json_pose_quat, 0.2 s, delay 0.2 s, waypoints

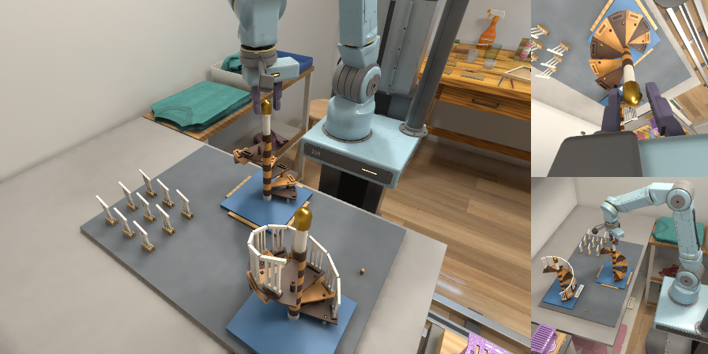R 486 -50 287, 1 1 -100, -83 55 0, 32. Base. Camera 939 285 566, -63 -45 -64, -57 82 -1
{"arm": {"position": [0.486, -0.050, 0.287], "rotation": [0.005, -0.474, 0.881, 0.002], "gripper": 0.032}, "base": [0.000, 0.000, 0.000]}

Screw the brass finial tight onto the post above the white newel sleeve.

{"arm": {"position": [0.487, -0.038, 0.287], "rotation": [0.003, -0.795, 0.607, 0.003]}}
